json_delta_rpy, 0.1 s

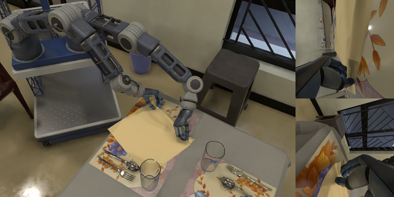R 675 405 15, 47 25 -85, -36 93 8, 11, tips 12 28 105, 18 53 107, 3 50 105, -11 46 103. L 861 475 14, 62 17 -77, -36 93 -8, 9, tips 13 -29 105, 17 -51 105, 4 -51 105, -10 -48 102. Camera 1345 150 937, -60 19 -77, 28 96 2

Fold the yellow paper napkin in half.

{"right": {"position": {"x": 0.7, "y": -1.5, "z": 0.2}, "grip": 0.04, "thumb": {"thumb_x": 0.0, "thumb_y": 1.5, "thumb_z": 0.0}, "middle": {"middle_x": 0.0, "middle_y": -1.6, "middle_z": 0.0}, "ring": {"ring_x": 0.0, "ring_y": -1.8, "ring_z": -0.5}}, "left": {"position": {"x": 0.8, "y": -1.2, "z": 0.0}, "grip": 0.00, "thumb": {"thumb_x": -0.2, "thumb_y": -1.8, "thumb_z": 0.0}, "index": {"index_x": -0.2, "index_y": 1.5, "index_z": 0.0}, "middle": {"middle_x": 0.0, "middle_y": 1.7, "middle_z": 0.0}, "ring": {"ring_x": 0.0, "ring_y": 1.9, "ring_z": 0.1}}}
